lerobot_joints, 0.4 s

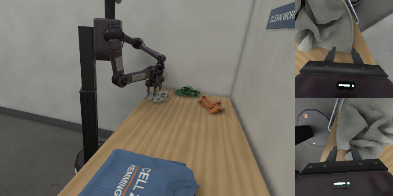R joints 6 -7 -33 89 -19 -98 -42, 402 40 853, 0 0 -100, 100 8 0, 43. L joints 70 38 -96 78 -69 -12 -26, 503 210 854, 0 0 -100, -41 91 0, 50. Torso joints 830. Base. Camera 59 -1386 1372, 20 91 -36, 98 -19 7
{"right_j1.pos": 5.9, "right_j2.pos": -6.8, "right_j3.pos": -33.4, "right_j4.pos": 88.6, "right_j5.pos": -19.3, "right_j6.pos": -97.7, "right_j7.pos": -41.6, "right_grip.pos": 39, "left_j1.pos": 69.7, "left_j2.pos": 37.6, "left_j3.pos": -95.5, "left_j4.pos": 78.4, "left_j5.pos": -68.6, "left_j6.pos": -12.3, "left_j7.pos": -26.3, "left_grip.pos": 46, "t1.pos": 830.1, "forward.pos": 0.0, "left.pos": 0.0, "turn_left.pos": 0.0}

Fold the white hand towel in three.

{"right_j1.pos": 6.9, "right_j2.pos": -5.9, "right_j3.pos": -34.4, "right_j4.pos": 83.5, "right_j5.pos": -18.9, "right_j6.pos": -92.6, "right_j7.pos": -40.9, "right_grip.pos": 39, "left_j1.pos": 66.9, "left_j2.pos": 36.0, "left_j3.pos": -96.5, "left_j4.pos": 74.3, "left_j5.pos": -64.9, "left_j6.pos": -12.7, "left_j7.pos": -28.1, "left_grip.pos": 46, "t1.pos": 830.1, "forward.pos": 0.0, "left.pos": 0.0, "turn_left.pos": 0.0}
